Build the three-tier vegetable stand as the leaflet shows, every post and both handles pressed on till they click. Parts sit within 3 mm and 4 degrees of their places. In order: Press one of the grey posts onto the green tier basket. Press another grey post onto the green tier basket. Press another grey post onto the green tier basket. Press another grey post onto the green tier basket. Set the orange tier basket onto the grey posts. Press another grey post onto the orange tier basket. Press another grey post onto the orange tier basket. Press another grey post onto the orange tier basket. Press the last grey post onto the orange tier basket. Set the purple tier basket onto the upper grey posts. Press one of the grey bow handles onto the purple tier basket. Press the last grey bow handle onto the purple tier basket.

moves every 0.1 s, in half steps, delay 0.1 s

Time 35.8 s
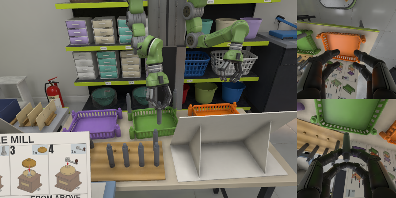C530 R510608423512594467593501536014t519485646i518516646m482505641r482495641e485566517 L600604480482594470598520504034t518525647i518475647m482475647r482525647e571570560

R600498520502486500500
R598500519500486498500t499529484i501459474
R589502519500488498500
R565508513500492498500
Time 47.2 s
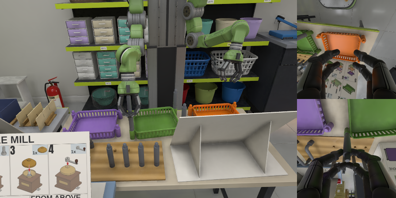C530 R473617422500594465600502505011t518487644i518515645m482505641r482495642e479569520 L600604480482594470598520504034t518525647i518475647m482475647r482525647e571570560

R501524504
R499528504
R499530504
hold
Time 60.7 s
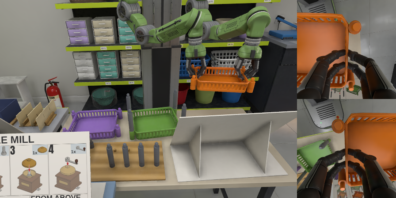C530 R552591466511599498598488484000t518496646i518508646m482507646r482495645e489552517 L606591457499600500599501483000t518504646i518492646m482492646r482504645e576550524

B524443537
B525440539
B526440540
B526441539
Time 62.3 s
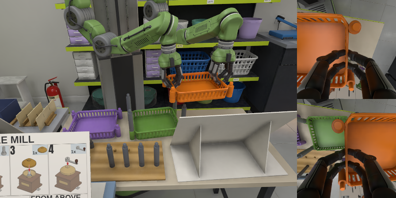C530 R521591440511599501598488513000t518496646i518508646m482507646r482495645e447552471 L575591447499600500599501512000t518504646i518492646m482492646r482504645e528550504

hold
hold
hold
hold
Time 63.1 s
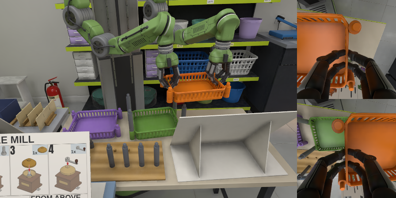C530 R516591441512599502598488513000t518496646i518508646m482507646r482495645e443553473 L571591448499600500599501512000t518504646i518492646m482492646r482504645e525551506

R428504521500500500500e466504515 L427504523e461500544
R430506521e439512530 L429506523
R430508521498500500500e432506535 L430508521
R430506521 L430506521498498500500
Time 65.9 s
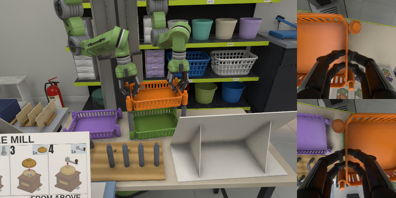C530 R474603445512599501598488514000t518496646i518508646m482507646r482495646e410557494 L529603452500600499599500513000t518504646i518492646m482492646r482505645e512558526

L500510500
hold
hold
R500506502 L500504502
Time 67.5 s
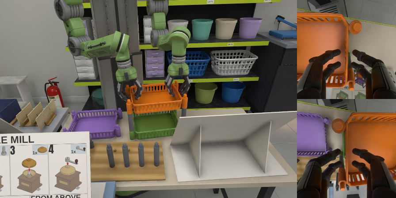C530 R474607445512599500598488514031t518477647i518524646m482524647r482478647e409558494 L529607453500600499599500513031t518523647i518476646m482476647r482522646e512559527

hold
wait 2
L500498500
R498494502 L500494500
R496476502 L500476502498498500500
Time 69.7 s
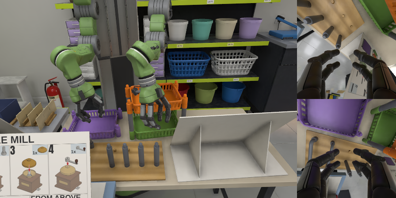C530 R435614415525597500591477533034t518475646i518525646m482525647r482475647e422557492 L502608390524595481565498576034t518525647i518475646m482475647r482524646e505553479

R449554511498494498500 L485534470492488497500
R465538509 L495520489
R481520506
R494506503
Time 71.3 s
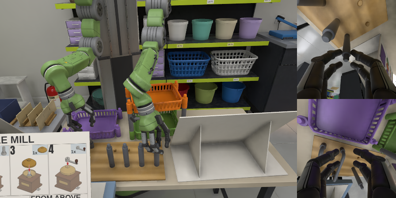C530 R424625417527596500590475536034t518475646i518525646m482525647r482475647e424559492 L504627381528594480558500582018t518516647i518482647m482484647r482517646e501545466

Lt500474485i500538477m500534478r500466479
Lt500471483i500539475m500531479r500468479
Lt500470483i500540475
Lt500471484m500528482r500472482
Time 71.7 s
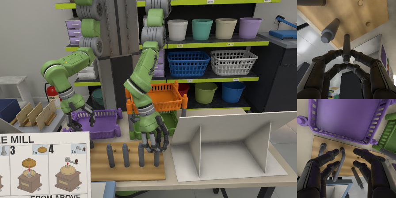C530 R424625417527596500590475536034t518475646i518525646m482525647r482475647e424559492 L504628381528594480558500582014t518515645i518485645m482496641r482505641e501545466

hold
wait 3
L504498504
hold
hold
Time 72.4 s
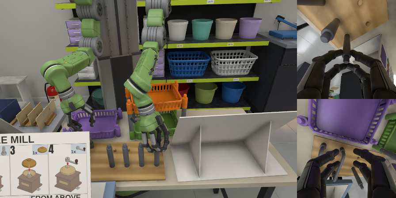C530 R424625417527596500590475536034t518475646i518525646m482525647r482475647e424559492 L504628381528594480558500582014t518515645i518485645m482496641r482506642e502546466

hold
L502478502500502500500
L501454506
L508440521500506500500
L514432540500510500500
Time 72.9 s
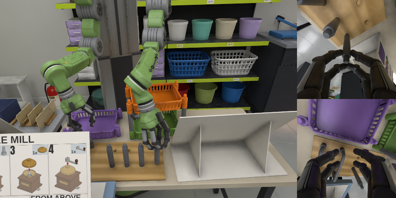C530 R424625417527596500590475536034t518475646i518525646m482525647r482475647e424559492 L504623381528594480559500581014t518515645i518485645m482496641r482506642e502547468

L519424554502512500500
L522422561502514500500
L522422563500514498500
L522420563502514498500
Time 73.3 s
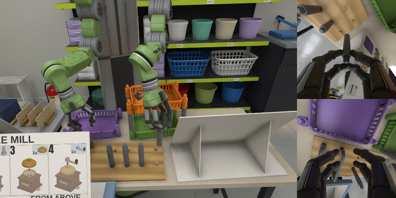C530 R424625417527596500590475536034t518475646i518525646m482525647r482475647e424559492 L507607391525594477566501575014t518515645i518485645m482496641r482506642e506555482

L522420563502514498500
L522422563502514498500
L524422565502514500500
L524422565502514500500
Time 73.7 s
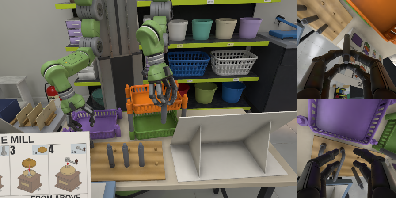C530 R424625417527596500590475536034t518475646i518525646m482525647r482475647e424559492 L512590405523594474574501567014t518515645i518485645m482496641r482506642e509557493

L525428571502514498500
L526436577502516498500
L530450583504516498500
L531462590504516498500
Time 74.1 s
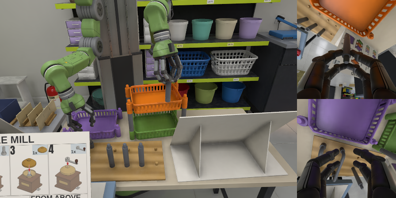C530 R424625417527596500590475536034t518475646i518525646m482525647r482475647e424559492 L517574420519594471582501558014t518515645i518485645m482496641r482506642e512556503

L533476596502516500500
L534490598502516500500
Re500502500 L534502598502516498500e497488606
Re500494502 L534510598502514498500e496490564
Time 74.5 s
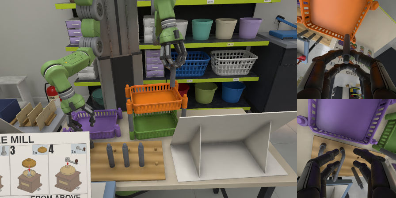C530 R424625417527596500590475536034t518475646i518525646m482525647r482475647e424559492 L524568440515594469588501547014t518515645i518485645m482496641r482506642e513555521

Re500494500 L533512596502514498500e474494598
L529514587500514500500
L520518562500508500500
L511522535502504498500
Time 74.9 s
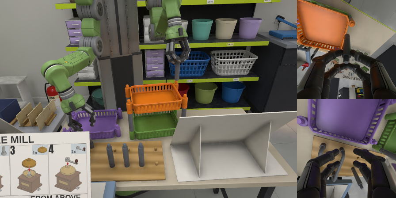C530 R424625417527596500590475536034t518475646i518525646m482525647r482475647e424558492 L531570460512594468593501536014t518515645i518485645m482496641r482506642e508553543

L505514515502502498500
hold
hold
hold
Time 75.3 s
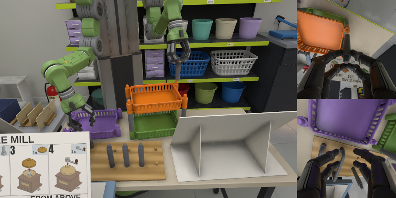C530 R424625417527596500590475536034t518475646i518525646m482525647r482475647e424559492 L532573465512594468594500534014t518515645i518485645m482496641r482506642e505553548

hold
L500500502
L499502508498500500500
L496504516496500500500
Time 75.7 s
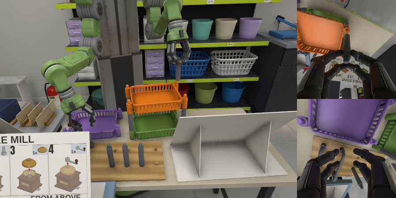C530 R424625417527596500590475536034t518475646i518525646m482525647r482475647e424559492 L532573465512594468594500534014t518515645i518485645m482496641r482506642e505553548

L494504519496500502500
L494504518496500502500
L497504512
hold
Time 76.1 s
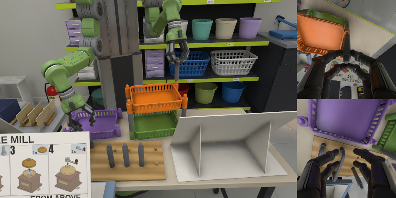C530 R424625417527596500590475536034t518475646i518525646m482525647r482475647e424559492 L531574468511593465594502534014t518515645i518485645m482496641r482506642e502552554

L500506502
L500514500
L500516500
L500518500
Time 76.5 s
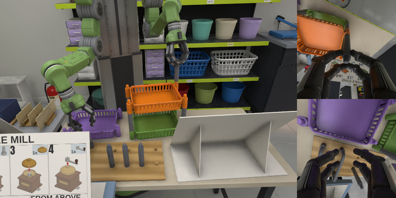C530 R424625417527596500590475536034t518475646i518525646m482525647r482475647e424559492 L531576468511593465594502535014t518515645i518485645m482496641r482506642e501552555

L500514500
L500506502
hold
hold
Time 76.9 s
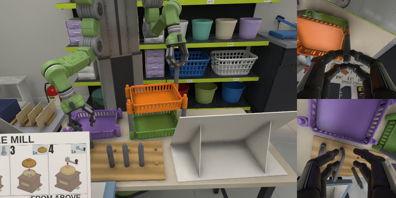C530 R424625417527596500590475536034t518475646i518525646m482525647r482475647e424559492 L531579468511593465594502534014t518515645i518485645m482496641r482506642e501552556

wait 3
L500500500
hold
L500502500
hold
L500500500
hold
L500504500
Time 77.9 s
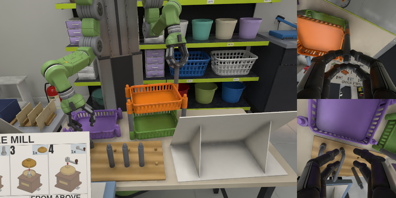C530 R424625417527596500590475536034t518475646i518525646m482525647r482475647e424559492 L531579468511593465594502535014t518515645i518485645m482496641r482506642e501552557

L500510500
L500514500
L500518500
L500522500
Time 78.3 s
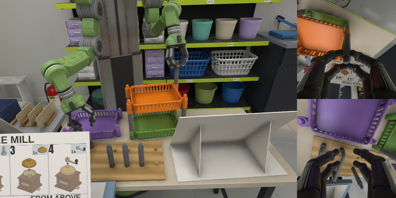C530 R424625417527596500590475536034t518475646i518525646m482525647r482475647e424558492 L531580468512593465594501535014t518515645i518485645m482496641r482506642e501552557

L502526498
L502530498
L500532498
hold
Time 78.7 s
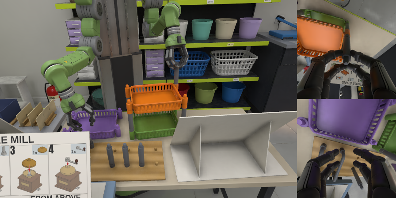C530 R424625417527596500590475536034t518475646i518525646m482525647r482475647e424558492 L531581468512593464594501535014t518514645i518485644m482496641r482506642e501552557

L502532498
hold
hold
L502514498
L502498498
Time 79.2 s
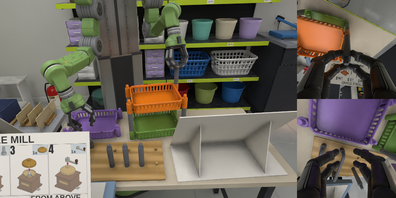C530 R424625417527596500590475536034t518475646i518525646m482525647r482475647e424559492 L531581468512593465594501535014t518515644i518485644m482496641r482506642e501552557

L502492498
L500490498
L500490500
R500500502
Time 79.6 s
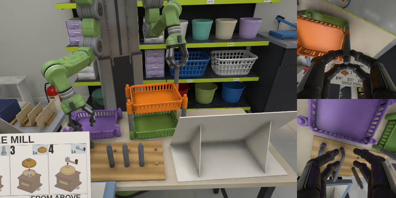C530 R424625417526596500590475536034t518475646i518525646m482525647r482475647e424559492 L531580468511593465594502534014t518515645i518485645m482496641r482506642e501552557

hold
hold
L500506500t500478490i500532483m500521487r500478487
L500510500t500492497i500512496m500508496r500492496
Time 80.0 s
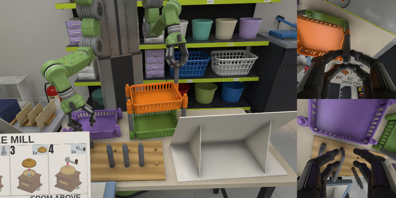C530 R424625417527596500590475536034t518475646i518525646m482525647r482475647e424559492 L531579468511593465594501534014t518515645i518485645m482496641r482506642e501552556

L500508500t500501500i500500501m500500501r500500501
Li500499500m500499500r500501500
Lt500501500i500498500m500499500r500501500
Lt500501499i500498499m500498499r500501499
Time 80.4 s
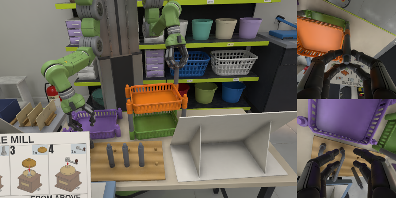C530 R424625417527596500590475536034t518475646i518525646m482525647r482475647e424559492 L531580469511593465594502534018t518518646i518483646m482494643r482508643e501552557

L502500500t500505500i500494500m500492501r500507501
L500494502t500508501i500493501m500486503r500512503
L497478508i500495501m500486504r500513503
L494462516t500502501i500497501m500489503r500510502
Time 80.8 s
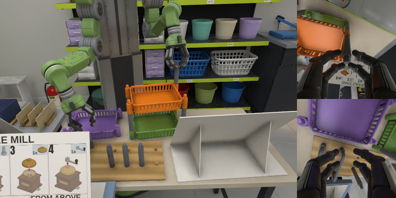C530 R424625417527596500590475536034t518475646i518525646m482525647r482475647e424559492 L531580468511593465594502535028t518523646i518478646m482487643r482514644e501552557

L494448519500498500500r500506501
L493442513500496500500m500496501
L482452480500494500500
L470468443502492500500
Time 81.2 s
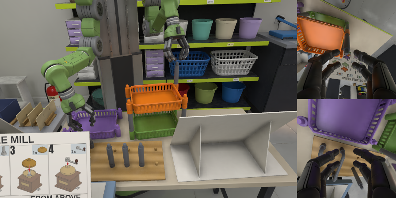C530 R424625417527596500590475536034t518475646i518525646m482525647r482475647e424559492 L530569472512593465593502536033t518525647i518476647m482476646r482524646e502550557

L460482418502490500500
L455494409500490500500
L453498409500490500500
L453498409500490502500
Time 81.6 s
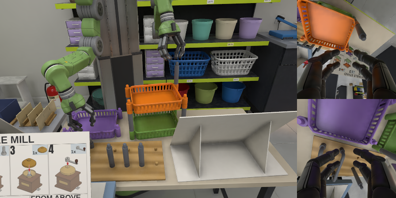C530 R425625417526596500590475536034t518475646i518525646m482525647r482475647e424559492 L522565456515593467591501542033t518525647i518475647m482475647r482524646e514551539

L453498411500490502500
L453498411498490500500
L453498411498490500500
L455500411500492502500
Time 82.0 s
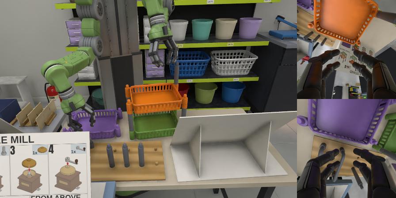C530 R424625417526596500590475536034t518475646i518525646m482525647r482475647e424559492 L511565436518593469587500550033t518525647i518475647m482475647r482524646e513550517

L457506411500492502500
L458514413498492502500
Re500502500 L460534422498492502500e478496439
L465554430498490502500
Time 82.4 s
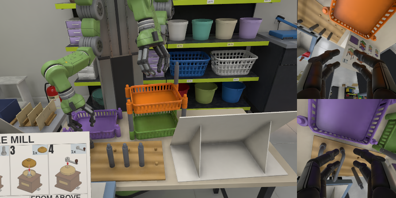C530 R424625417526596500590475536034t518475646i518525646m482525647r482475647e424559492 L501566416520594471583500556033t518525647i518475647m482475647r482524646e506549497

L470570439498490500500
L473578445498490502500
L477584449498490502500
L479588454498492502500
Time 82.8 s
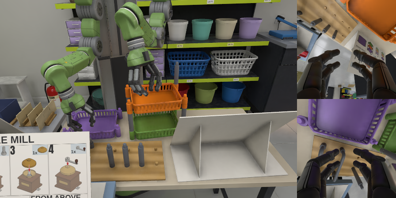C530 R424625417527596500590475536034t518475646i518525646m482525647r482475647e424559492 L494580402522594474578499563033t518524647i518475647m482475647r482524646e502550486

L479588454498492502500
L479588454498492502500
L480584456496492504500
L482580460496492504500
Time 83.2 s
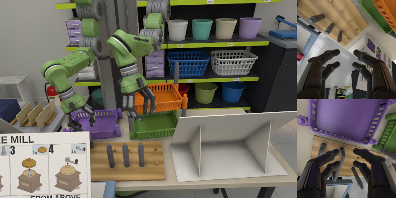C530 R424625417527596500590475536034t518475646i518525646m482525647r482475647e424559492 L488599391525594476573498568033t518524647i518475647m482475647r482524646e498550478

L487564473498494502500
L495544487
L500524496498500504500
hold
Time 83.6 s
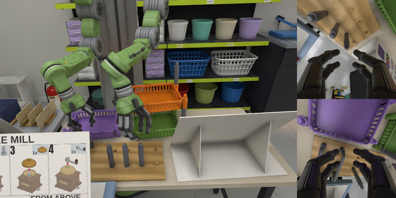C530 R424625417527596500590475536034t518475646i518525646m482525647r482475647e424559492 L485613384526594477570498572033t518524647i518475647m482475647r482524646e495546471

hold
hold
L502500502
hold
